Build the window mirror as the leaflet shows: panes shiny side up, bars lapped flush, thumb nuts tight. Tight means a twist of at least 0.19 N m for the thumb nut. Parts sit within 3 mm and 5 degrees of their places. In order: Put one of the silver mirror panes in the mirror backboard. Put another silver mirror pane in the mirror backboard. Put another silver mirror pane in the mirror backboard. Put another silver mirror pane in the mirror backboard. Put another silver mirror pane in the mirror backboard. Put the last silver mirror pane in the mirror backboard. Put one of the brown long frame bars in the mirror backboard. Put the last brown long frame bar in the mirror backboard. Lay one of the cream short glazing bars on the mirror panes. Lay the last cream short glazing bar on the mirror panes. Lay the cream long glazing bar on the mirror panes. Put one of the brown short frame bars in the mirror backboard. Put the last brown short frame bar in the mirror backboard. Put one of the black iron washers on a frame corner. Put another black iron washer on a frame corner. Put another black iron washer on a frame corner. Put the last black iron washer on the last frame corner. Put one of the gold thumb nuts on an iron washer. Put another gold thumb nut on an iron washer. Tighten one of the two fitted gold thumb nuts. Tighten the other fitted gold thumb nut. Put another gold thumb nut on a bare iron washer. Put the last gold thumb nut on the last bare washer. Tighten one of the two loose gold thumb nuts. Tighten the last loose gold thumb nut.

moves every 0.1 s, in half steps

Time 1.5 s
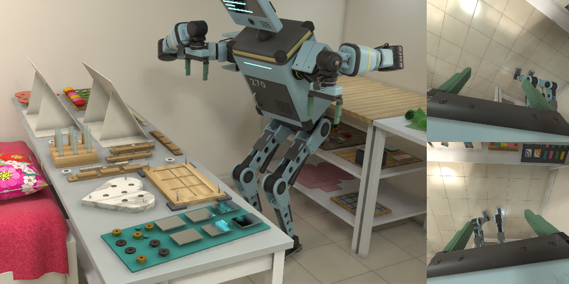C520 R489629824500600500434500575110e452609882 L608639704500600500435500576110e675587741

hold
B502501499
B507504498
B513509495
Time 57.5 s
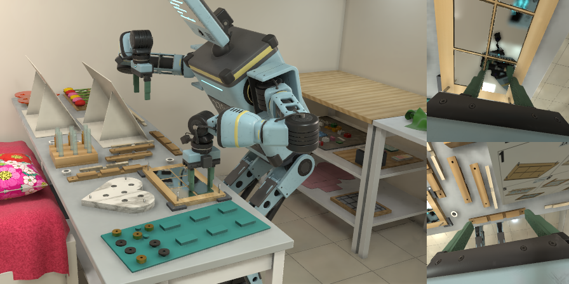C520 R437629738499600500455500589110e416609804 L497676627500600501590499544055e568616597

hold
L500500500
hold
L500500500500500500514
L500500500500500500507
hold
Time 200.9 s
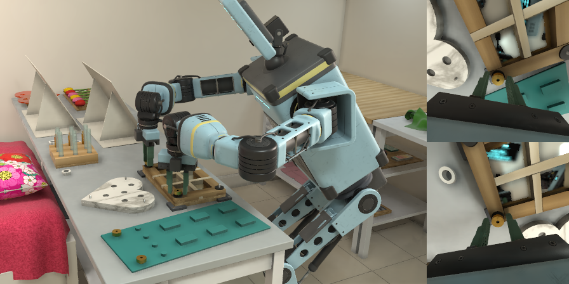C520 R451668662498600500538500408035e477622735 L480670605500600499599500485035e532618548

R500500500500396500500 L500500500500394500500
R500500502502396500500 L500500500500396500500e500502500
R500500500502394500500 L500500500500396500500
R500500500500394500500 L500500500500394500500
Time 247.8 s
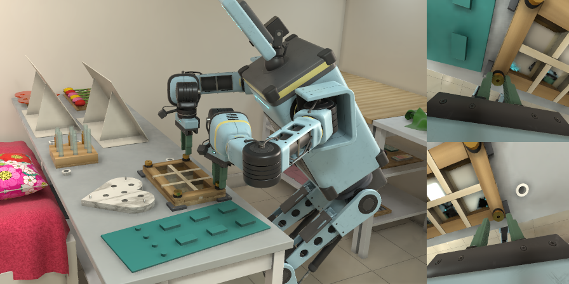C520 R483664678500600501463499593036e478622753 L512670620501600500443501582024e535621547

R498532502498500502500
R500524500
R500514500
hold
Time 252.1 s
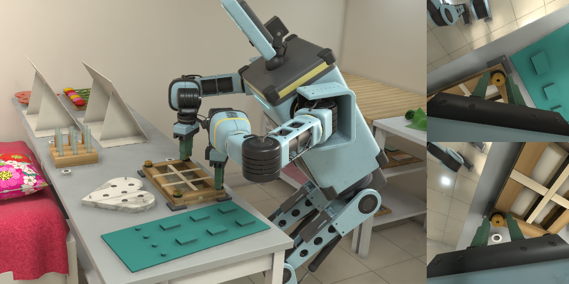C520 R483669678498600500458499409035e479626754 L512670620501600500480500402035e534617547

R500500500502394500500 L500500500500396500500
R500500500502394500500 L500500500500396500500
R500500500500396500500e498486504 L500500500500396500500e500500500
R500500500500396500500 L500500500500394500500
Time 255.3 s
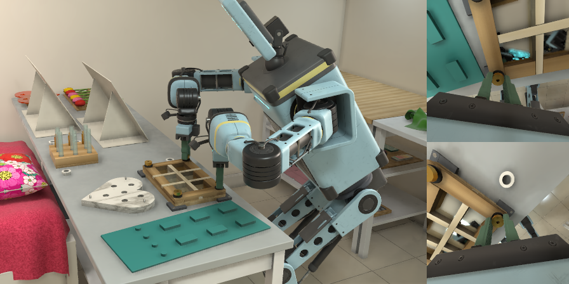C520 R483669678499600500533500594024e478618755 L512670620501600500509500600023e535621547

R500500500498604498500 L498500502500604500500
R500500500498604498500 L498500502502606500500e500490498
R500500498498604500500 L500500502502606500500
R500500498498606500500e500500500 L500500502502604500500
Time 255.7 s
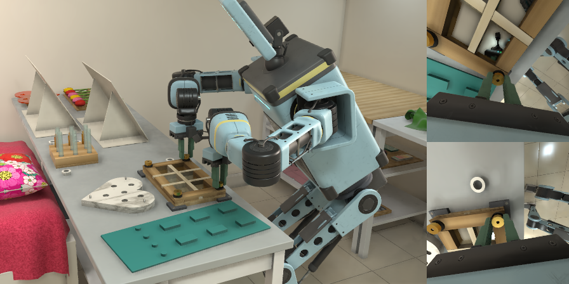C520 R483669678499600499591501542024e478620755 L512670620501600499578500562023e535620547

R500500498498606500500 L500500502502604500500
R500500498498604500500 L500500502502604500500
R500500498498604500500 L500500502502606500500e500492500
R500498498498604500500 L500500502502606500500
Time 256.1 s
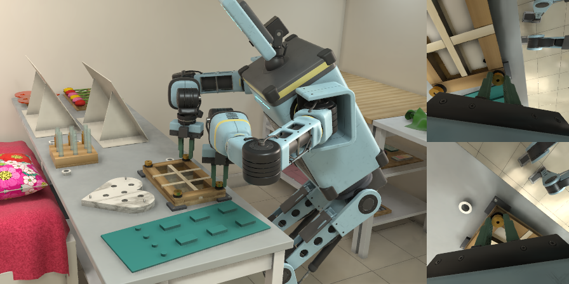C520 R483669678498600499593501464024e478621755 L512670620501600499599499487023e535619547

R498498498498604500500 L500500502502604500500
R498498498498606500500 L500500502500604500500
R500498498498606500500e500504498 L500498502500604500500
R498498498498604500500 L500498502502606500500e500490500
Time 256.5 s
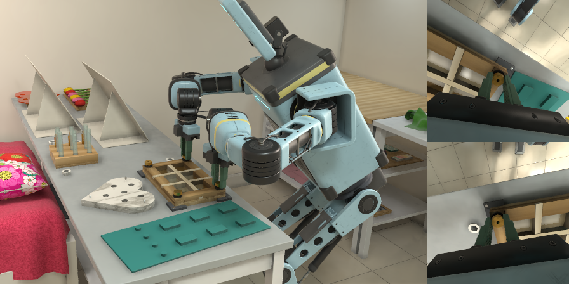C520 R483669678498600500539501408024e478623755 L512670620501600499560499420023e535619547

R498498500498604500500 L500498502502606500500
R498498500498604500500 L500498502500604500500
R498498500498606500500 L500498502500604500500
R498498500498606500500 L500498502500604500500e500492498
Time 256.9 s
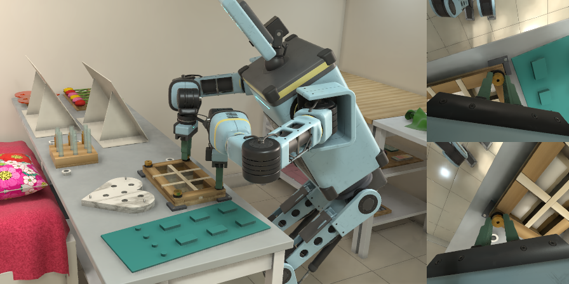C520 R483669678498600500471499404024e479626754 L512670620500600499494500400023e535618547

R498498500498604500500e500502500 L500498502500604500500
R498498500498604500500 L500498500500606500500
R498498500498598500500 L500498500502598500500
R500498500500560500500 L500498500500560500500
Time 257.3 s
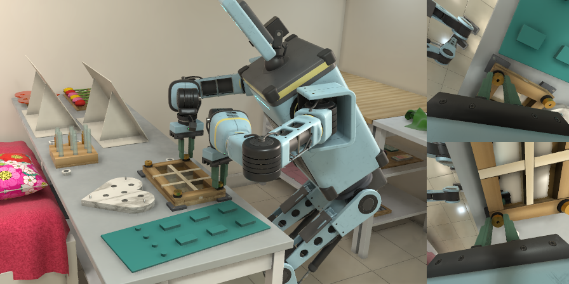C520 R483669678498600500410498457024e479627754 L512670620500600500422500437023e535617546

R500498500500522500500 L500498500500520500500
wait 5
L500496500
hold
hold
R500498500500454500514 L500496500500456500515
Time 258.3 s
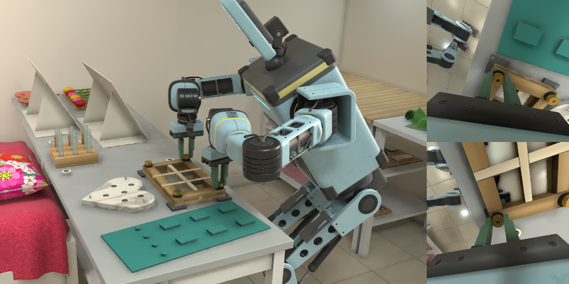C520 R483669678498600500408499461024e479628754 L512670620500600500420500440023e535617546

R500498500500410502511 L500498500500412500512e500496500
R500498502500396502500 L500500500500396500500
R500500502502396500500 L500500500500396500500
R500500500502396500500 L500500500500396498500
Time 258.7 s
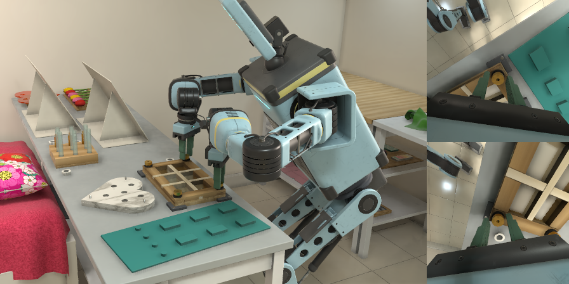C520 R483668678498600500458499409035e479626754 L512670620500600500480500402035e535617546

R500500498500396500500 L500500500500396498500e498502502
R500500500500396500500 L500500500498396500500
R500500500502396502500e498488500 L500500500498396500500
R500500500500394502500 L502502500500394500500
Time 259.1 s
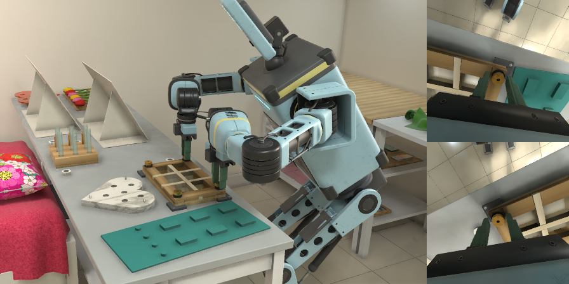C520 R483668678498600500535500407035e479623755 L512670620501600499556499417035e534618547

R500500500500394500500 L500502500500394500500
R500500500502396500500 L500500500500396500500e500500500
R500500500502396500500 L500500500500396500500
R502500500500396500500e498484504 L500500500500396500500
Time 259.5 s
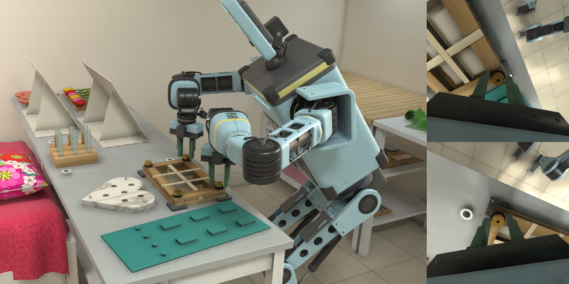C520 R483668678499600499592501461035e478622755 L512670620501600500599499483035e535619547

R500500500500396500500 L500500500500396500500
R500500500500396502500 L500500500500396500500
R500500498500396500500 L500500500500396500500e500498500
R500500500502396500500 L500500500500396498500
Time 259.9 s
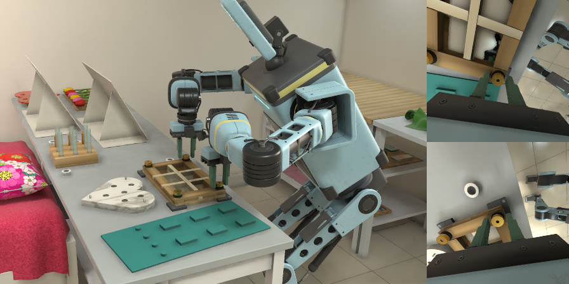C520 R483668678499600499592501539035e478620755 L512670620500600500581500559035e535620547

R500500500502396500500 L500500500500394498500
R500500500500394500500 L502500500500394500500
R500500500500394500500 L500500500498396500500
R500500502502396502500 L500500500500396500500e500498500
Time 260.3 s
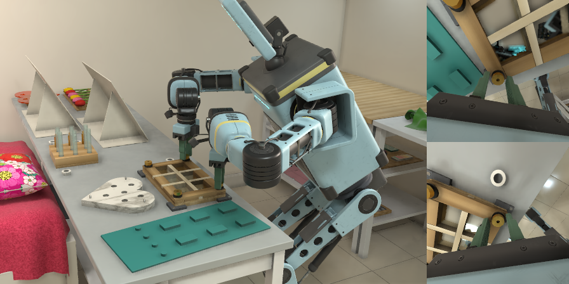C520 R483668678499600499536501593035e478619755 L512670620501600500513500599035e535621547

R500500500502396502500 L500500502500396500500
R500498500500396500500e500490498 L500498500500396500500
R500500500500396500500 L500500500500396500500
R500500500502396500500 L500500500500396500500
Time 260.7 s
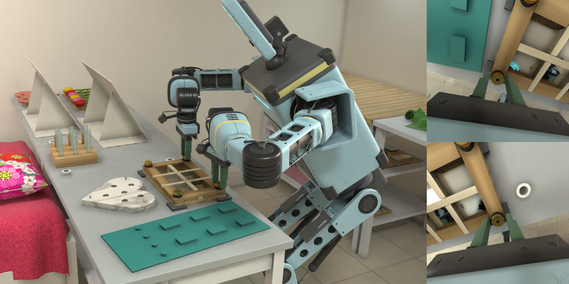C520 R483668678499600500459500591035e478617755 L512670620501600500438500579035e535621547

R500500500502396500500 L500500500500396500500
R500500500500396500500 L500500500500394500500
R500500500500410500484 L500500500500410500484e500500500
R500500500500484500500e500494498 L500500500500484500500
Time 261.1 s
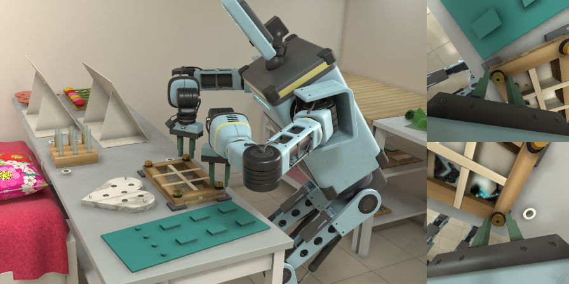C520 R483668678499600500407499538026e478617755 L512670620501600500401501515034e535623547

R500500500500562500500 L500500500500564500500
R500500500500598500500 L500500500500598500500
R500500500500606500493 L500500500500604500500
R500500500498606500504e500502502 L500500500500606500495
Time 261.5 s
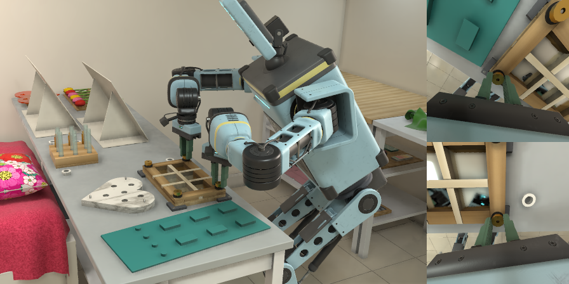C520 R483668678499600501438499579024e478617755 L512670620501600500421501561023e535622547

R500500500498604500500 L498500500500606500500e498490498
R500500500498604500500 L498500500500604500500
R500500500498604500500 L498500500500604500500
R500500500498604498500 L498500500502604500500
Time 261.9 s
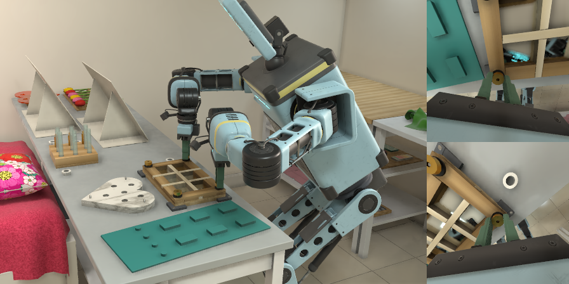C520 R483668678499600500523500597024e478618755 L512670620501600500500500600023e535621547

R500500500498604498500 L498500500502604500500e500492500
R500500500498606500500 L498500502500604500500
R500500500500606500500e500500500 L498500502500606500500
R500500500500604500500 L498500502502606500500
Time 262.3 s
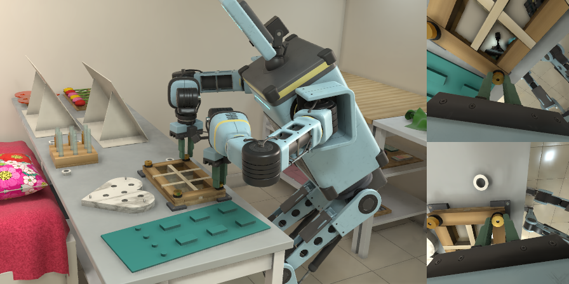C520 R483668678499600499586501551024e478620755 L512670620501600499572500570023e535620547

R500500500498604500500 L498500502502604500500
R500500500498604500500 L500500502502604500500e500492498
R500500500498604500500 L500500502502604500500
R500500500498604498500e500500502 L500500502502604500500
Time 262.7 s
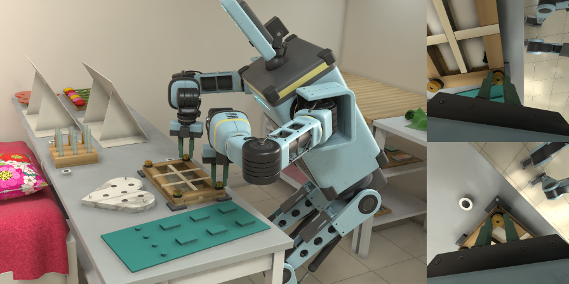C520 R483669678498600499597502474024e478622755 L512670620501600499600499497023e535619547

R500498500498606498500 L500500502502606500500
R500498500500606500500 L500500502502606500500
R500498500500604500500 L500500502500604500500
R500498500498604500500 L500500502500604500500e498492500
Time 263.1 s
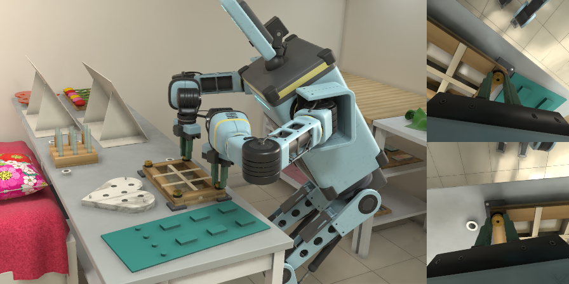C520 R483669678498600499548501412024e478623755 L512670620501600499568499426023e535619547

R500498500498604500500 L500500502502604500500
R500498500498604498500 L500500502502604500500
R500498500498606498500 L500500502502606500500
R500498500500606500500e500506498 L500498502500606500500e500492498
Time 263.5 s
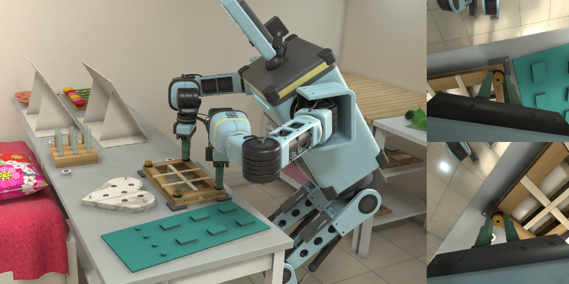C520 R483669678498600500481499402024e479625754 L512670620501600499504499400023e535618547

R500498500500604500500 L500498502502604500500
R500498500498604500500 L500498502502604500500
R500498500498598500500 L500498500500598500500
R500498500498560500500 L500498500500560500500e500492498
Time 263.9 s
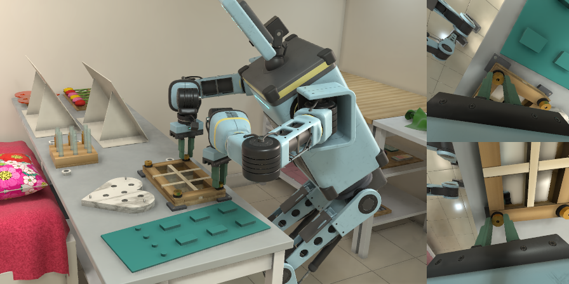C520 R483669678498600500412498453024e479628754 L512670620501600500425500433023e534617547

R500498500500520500500 L500498500500520500500
hold
R500498500500500500500
R500498500500492500515e498490504 L500498500500492500515
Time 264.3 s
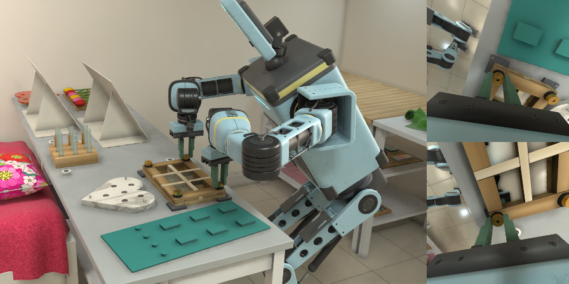C520 R483669678498600501408499461024e479628754 L512670620501600500420500440023e534616547

R500498500500456500511 L500498500500456500512
R500500500500416500500 L500500500500416500500
R500502500502398500500 L500502500500398500500
R500500500502396500500 L500500500500396500500e500502500
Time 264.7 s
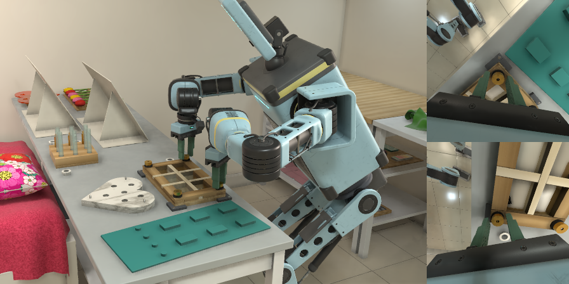C520 R483668678498600500441499419035e479626754 L512670620501600500461500408035e535617547

R500500500500396500500 L500500500500396500500
R500500500500396500500 L500500500500396500500
R500500500500396502500e498486504 L500500500500396500500
R500500500500396502500 L500500500500394500500
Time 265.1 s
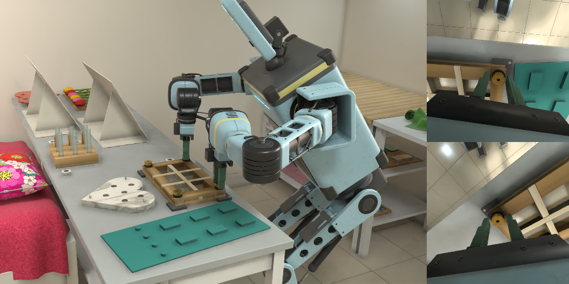C520 R483668678498600500507500400035e478624755 L512670620501600500530500404035e535618547

R500500500502396500500 L502500500500394500500e500498502
R500500500502396500500 L502500500498396498500
R500500500500394500500 L500500500500396498500
R502502500500394500500 L500500500500396500500
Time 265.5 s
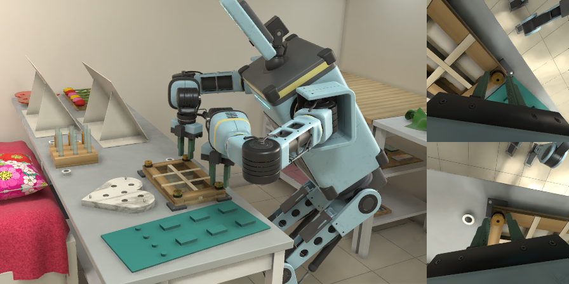C520 R483668678498600499582501443035e478622755 L512670620501600500593499464035e535619547

R502500500500396500500 L500500500498396500500e498500500
R500500500500396500500 L500500500500396500500
R500500500502396502500 L500500500500396500500
R500500500502396502500 L500500500500396500500
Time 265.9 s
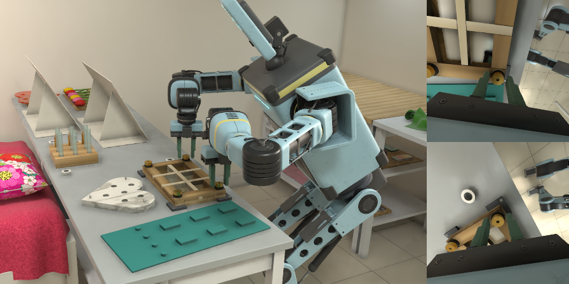C520 R483669678499600499598501520035e478621755 L512670620501600500591499542035e535620547

R500498500500396500500e498486500 L500500500500396500500e500502502
R498500500500396500500 L500500500500396500500
R500500500500396500500 L500500500500394500500
R500500500502394500500 L500500500500394500500
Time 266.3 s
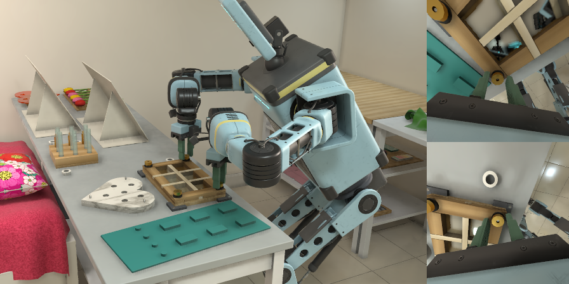C520 R483668678499600499554501584035e478619755 L512670620501600500533500594035e535621547

R500500500502394500500 L500500500500396500500e500500500
R500500500500396500500 L500500500500396500500
R500500500500396500500 L500500500500396500500
R500500500502396502500 L500500500500396500500
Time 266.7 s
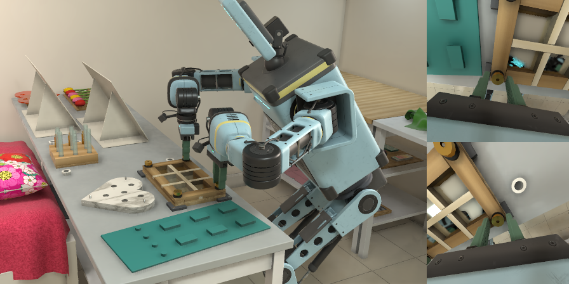C520 R483668678500600500477500597035e478618755 L512670620500600500455500589035e535622547

R500500500502396502500e498488498 L500500500500396500500e500502500
R500500500500396500500 L500500500500396500500
R500500500500396500500 L500500500500396500500
R500500500500410500465 L500500500500410500465
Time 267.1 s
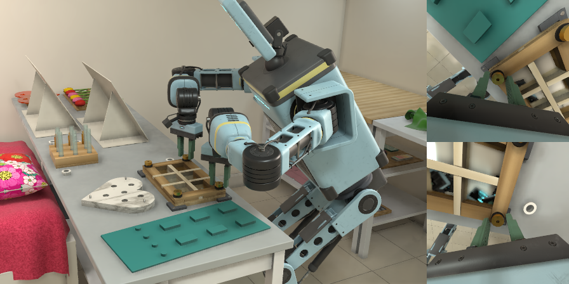C520 R483668678499600500414499552035e478616755 L512670620501600500405501530035e535623547

R500500500500484500500 L500500500500484500500e500496500
R500500500500562500500 L500500500500562500500
R500500500500598500500 L500500500500598500500
R500500500500606500500e500500500 L500500500500606500500
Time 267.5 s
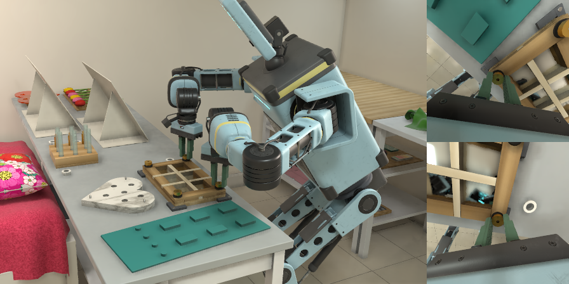C520 R483669678499600500430499572024e478617755 L512670620501600500415501553023e535622547

R500500500500606500500 L500500500500606500500
R500500500498604500500 L500500500500604500500e498492500
R500498500498604500500 L500500500500604500500
R500498500498604498500 L500500502500604500500
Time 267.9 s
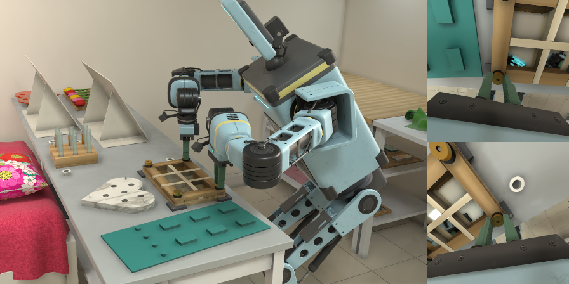C520 R483669678499600500493500600024e478618755 L512670620501600500470500595023e535621547

R500498500498604498500e500502502 L500500500500604500500e500492500
R500498500498606500500 L500500502500606500500
R500498500498606500500 L500500502500606500500
R500498500498604500500 L500500502500604500500
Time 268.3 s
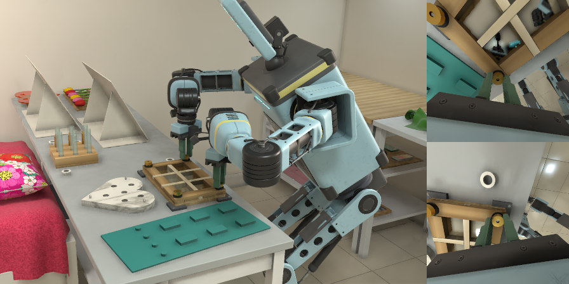C520 R483669678499600499574501567024e478619755 L512670620500600500556500583023e535620547

R500498500500604500500 L500500502500604500500e500494498
R500498500500604500500 L500500502500604498500
R500498500498604500500e500500500 L500500502500606498500
R500498500498606500500 L500500502502606500500
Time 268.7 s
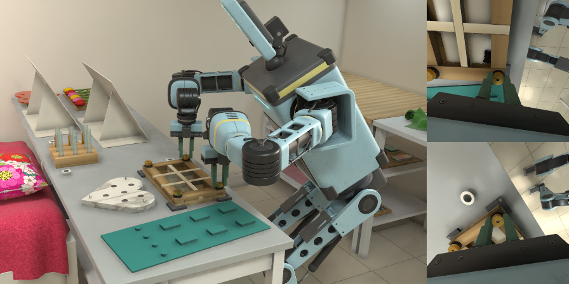C520 R483669678499600499600501494024e478621755 L512670620501600499599499517023e535619547

R500498500498606500500 L500500502502604500500e502492498
R500498500500604500500 L500500502500604500500
R500498500500604498500 L500500502500604500500
R500498500498604500500 L500500502500604500500
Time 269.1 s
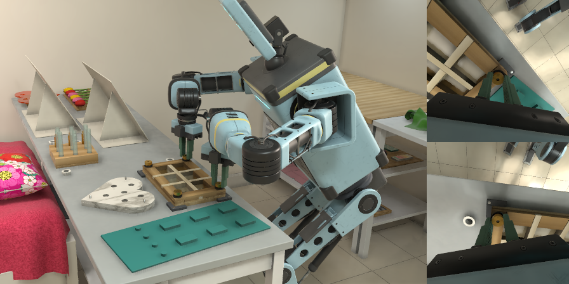C520 R483669678498600500565501424024e478622755 L512670620501600499581499441023e535618547

R500498500498604500500 L500500502500606500500e498494500
R500498500498606500500e500504498 L500500502500606500500
R500498500498606500500 L500500502500604500500
R500498500498604500500 L500500502500604500500
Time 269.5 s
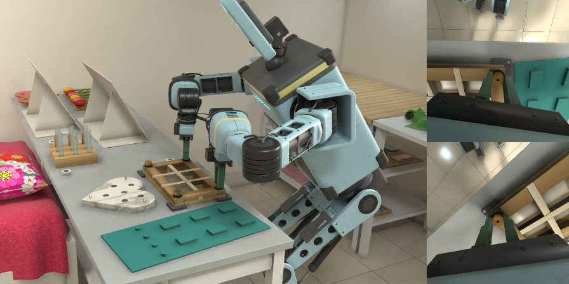C520 R483669678498600500490500400024e479624754 L512670620500600499514499401023e535617547

R500498500498604498500 L500500502500606500500
R500498500498606498500e502506498 L500500502500606498500e498492498
R500498500500606500500 L500500502500604498500
R500498500500596500500 L500500502500598500500
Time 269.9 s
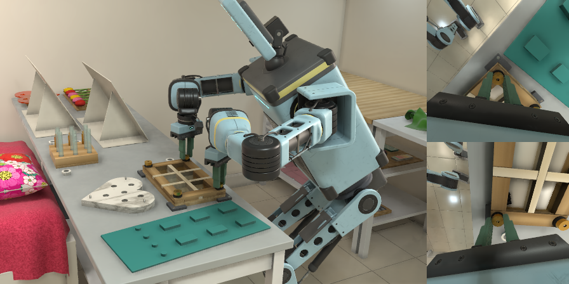C520 R483669678498600500422499438024e479626754 L512670620501600499439500421023e534616547

R500498500498560500500 L500500502502560500500
L500500502502520500500
R500498500500504500500
hold
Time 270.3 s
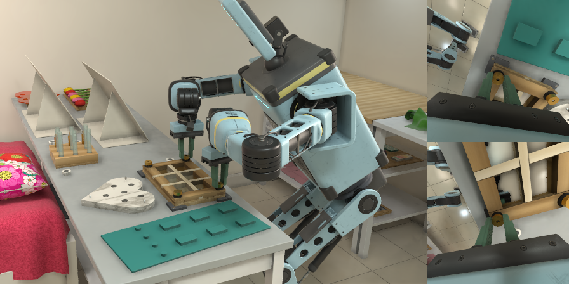C520 R483669678498600500408499461023e479628754 L512670620500600499420500440023e534616547

hold
R500498500500454500515 L500498502500456500514
R500498500500410502512 L500498502500410500512e500498498
R500500502500398502500 L500500500500396500500
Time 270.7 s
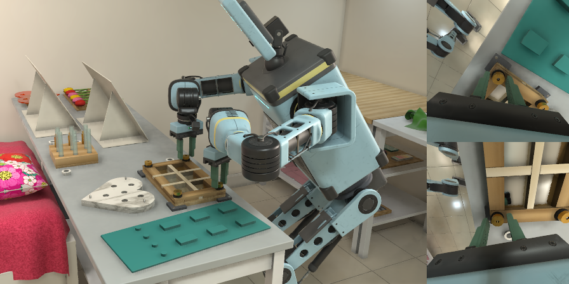C520 R483668678498600500420499440038e479626754 L512670620501600499435500424035e534616547

R500500502502396500500 L500500498500396500500
R500500500502396500500e498486500 L500500500500394500500
R500500498500396500500 L500500500500394500500
R500500500500396500507 L500500500500396500500e502502498
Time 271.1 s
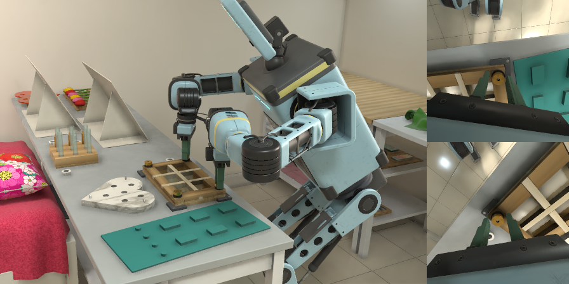C520 R483668678498600500496500400035e479624755 L512670620501600500520500402035e534618547

R500500500500396500500 L500500500500396500500
R500500500500394502500 L500500500500396500500
R500500500502394502500 L500500500500396500500e502502498
R500500500502396500500 L500500500498396500500
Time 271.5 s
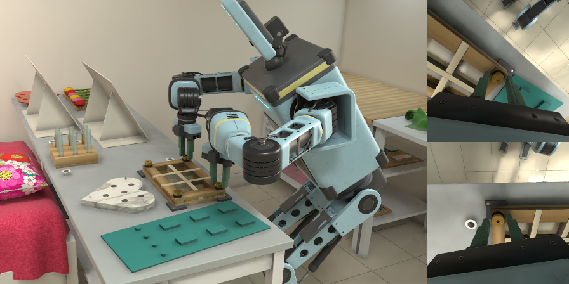C520 R483668678498600499570501428035e478622755 L512670620501600500584500446035e535618547

R500500500500396500500e498484504 L500500500498396500500
R500500500500396500500 L500500500500396500500
R500500500502396500500 L500500500500394500500e502504498
R500500500500396500500 L500500500500394500500
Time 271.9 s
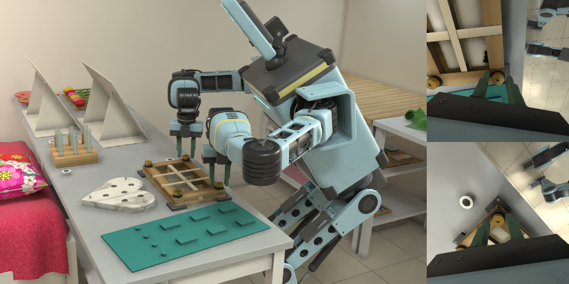C520 R483668678499600499600501500035e478620755 L512670620501600500597500523035e535619547

R500500500500396500500 L500500500500396500500
R500500500500394502500 L500500500500396500500e500498500
R500500500500394502500 L500500500500396500500
R500500500502396500500 L500500500500396500500
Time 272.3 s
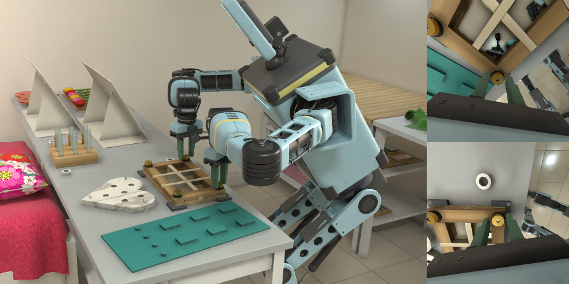C520 R483668678499600499570502572035e478619755 L512670620500600500551500586035e535620547

R500500500502396500500 L500502500500396500500
R500500500502396500500 L500500500500396500500
R500500500500396500500 L500500500500396500500e500498500
R500500500500396500500 L500500500500394500500
